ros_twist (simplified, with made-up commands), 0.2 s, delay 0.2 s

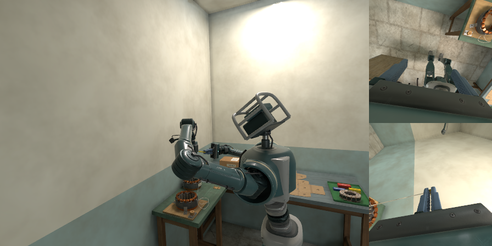R 472 -258 416, 40 91 10, -7 -8 99, 5. L 353 201 466, 0 0 -100, 0 -100 0, 110. Base. Camera -108 1031 791, 50 -86 -11, -87 -49 -5

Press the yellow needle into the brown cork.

right_twist: {linear: {x: -0.027, y: -0.025, z: 0.230}, angular: {x: 0.10, y: -0.54, z: -0.13}}
right_gripper: {position: 0.000}
left_twist: {linear: {x: 0.000, y: 0.000, z: 0.000}, angular: {x: 0.00, y: 0.00, z: 0.00}}
left_gripper: {position: 0.110}
cmd_vel: {linear: {x: 0.000, y: 0.000}, angular: {z: 0.00}}
